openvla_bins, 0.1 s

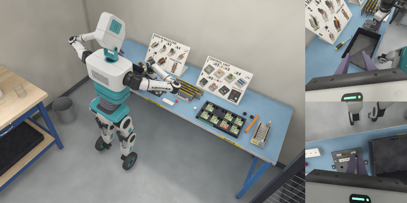R -23 -144 2078, -3 67 74, -62 -59 51, 8. L -271 -423 2060, 54 56 62, 0 74 -67, 48. Base. Camera 1505, 4 -67 -74

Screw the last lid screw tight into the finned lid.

128 127 129 127 156 159 0 128 128 128 128 128 128 95 128 128 128
